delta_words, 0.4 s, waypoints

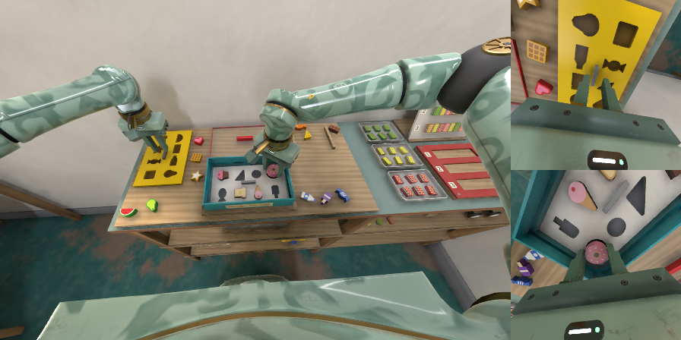R 55 434 295, 0 100 -1, -83 1 56, 39. L -315 423 376, 0 100 0, -100 0 -7, 22. Base. Camera 488, 0 83 56, 100 0 0

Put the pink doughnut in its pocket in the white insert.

R left 1 down 4 ccw 1 close 5 L right 0 tipaway 0 B500500500
